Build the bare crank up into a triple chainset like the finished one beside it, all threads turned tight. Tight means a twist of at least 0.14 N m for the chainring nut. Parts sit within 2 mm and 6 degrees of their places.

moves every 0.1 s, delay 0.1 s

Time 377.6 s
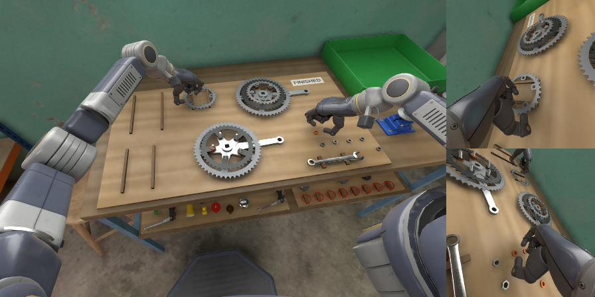C556 R576628356500600500426500567014t517526606i518567608m507544574r490540566l479539560e620571267 L470627391500600499427500432029t516484607i516423607m506456574r491460566l479461559e420584304

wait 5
R498499499
hold
hold
hold
R498504497
R496508496
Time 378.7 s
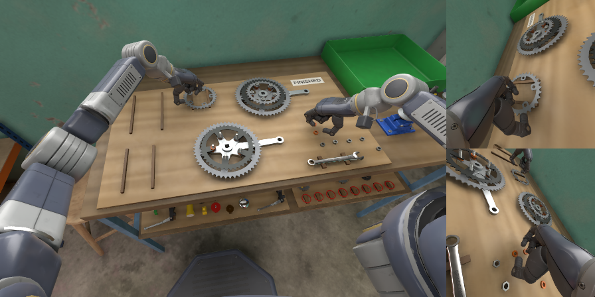C556 R576628357500600500426500567014t517526606i518567608m507544574r490540566l479539560e620571268 L470627391500600500427500432029t516484607i516423607m506456574r491460566l479461559e420584304

R497509497
R499508499
R499506499
R499504499
R499502499
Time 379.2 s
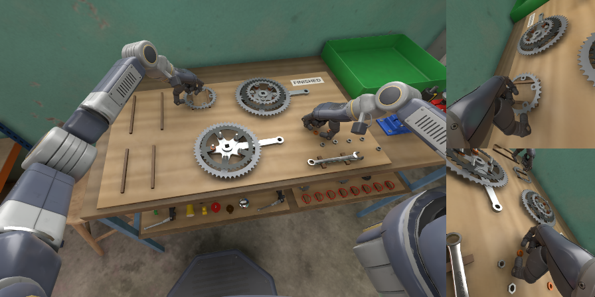C556 R575633356500600500426500567014t517526606i518567608m507544574r490540566l479539560e620574267 L470627391500600500427500432029t516484607i516423607m506456574r491460566l479461559e420584304

Re500499502
hold
Ri499500500
Rt500504500i500496500
Rt500505500i500495500
hold
